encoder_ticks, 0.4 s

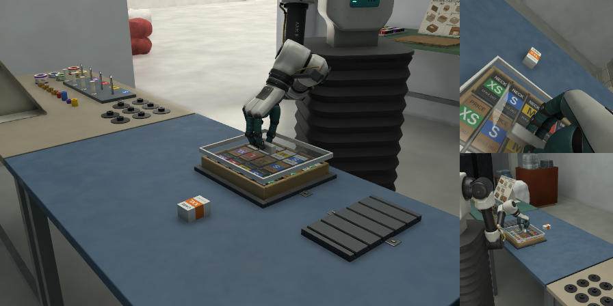R joints 4 5 113 -25 -94 49, 407 -332 86, 0 1 -100, 58 -81 -1, 11, tips 15 33 124, 24 59 125, 6 59 125, -10 43 56, -22 42 51. Torso joints 421. Base. Camera 1484 -455 499, -93 3 -38, 4 100 -2
2091,2102,3336,1767,984,2601,11,15,33,124,24,59,125,6,59,125,-10,43,56,-22,42,51,421,0,0,2048

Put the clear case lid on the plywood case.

2098,2100,3327,1763,980,2596,0,17,53,117,22,49,121,5,49,121,-10,44,55,-21,41,52,421,0,0,2048
